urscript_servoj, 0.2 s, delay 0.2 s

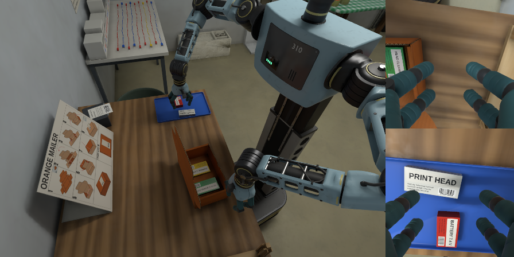R joints 38 83 -82 112 65 -53 48, 316 -383 82, 0 1 -100, 98 -19 0, 65, tips 19 -40 131, 19 40 131, -19 40 131, -19 -41 131. L joints 83 57 -110 115 75 -69 -38, 400 216 171, 0 0 -100, 17 99 0, 35, tips 19 25 131, 19 -25 131, -19 -25 131, -19 25 131. Torso joints 852. Base. Camera 680 408 897, -31 -57 -76, -88 48 0
servoj([0.6612, 1.4532, -1.4242, 1.9547, 1.1328, -0.9209, 0.8292]) # right
rq_move(107) # right
set_thumb([0.019, -0.040, 0.131]) # right
set_index([0.019, 0.040, 0.131]) # right
set_middle([-0.019, 0.040, 0.131]) # right
set_ring([-0.019, -0.041, 0.131]) # right
servoj([1.4454, 0.9862, -1.9129, 1.9998, 1.3064, -1.2006, -0.6621]) # left
rq_move(176) # left
set_thumb([0.019, 0.025, 0.131]) # left
set_index([0.019, -0.025, 0.131]) # left
set_middle([-0.019, -0.025, 0.131]) # left
set_ring([-0.019, 0.025, 0.131]) # left
set_torso([0.852])
set_base([0.000, 0.000, 0.0000])

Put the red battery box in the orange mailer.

servoj([0.5850, 1.4962, -1.4528, 1.7448, 1.2736, -0.7419, 0.6336]) # right
rq_move(106) # right
set_thumb([0.019, -0.041, 0.131]) # right
set_index([0.019, 0.041, 0.131]) # right
servoj([1.4452, 0.9858, -1.9131, 1.9986, 1.3064, -1.2006, -0.6627]) # left
rq_move(175) # left
set_thumb([0.019, 0.025, 0.132]) # left
set_index([0.019, -0.026, 0.131]) # left
set_ring([-0.019, 0.026, 0.131]) # left
set_base([0.000, 0.000, 0.0002])
